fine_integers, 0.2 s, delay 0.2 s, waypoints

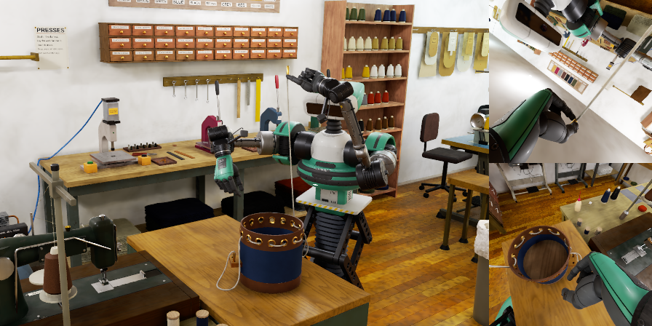R 527 -133 1141, -43 29 -85, 89 31 -34, 8, tips 15 31 124, 15 63 125, 6 43 74, -10 41 66, -22 39 60. L 396 -17 1542, 21 -93 31, 95 27 16, 0, tips 16 -37 124, 16 -55 126, 6 -45 63, -10 -43 56, -22 -42 51. Base. Camera 2010 835 1708, -81 -52 -25, -54 84 2
52674,-13312,114061,-15788,-20618,495,764,1506,3064,12424,1521,6311,12527,634,4346,7419,-1020,4074,6624,-2152,3938,5986,39602,-1718,154240,9065,9541,-10076,0,1562,-3679,12371,1645,-5502,12576,633,-4509,6310,-1013,-4299,5628,-2206,-4181,5134,0,0,0

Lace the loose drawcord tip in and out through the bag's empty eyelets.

52687,-13345,114037,-15782,-20611,497,757,1487,3045,12426,1509,6281,12519,625,4360,7405,-1026,4069,6568,-2130,3948,5990,38187,-3632,166263,7561,9931,-7811,0,1667,-4557,12086,1787,-4552,12225,631,-4518,6314,-1022,-4317,5602,-2150,-4142,5182,15,0,1
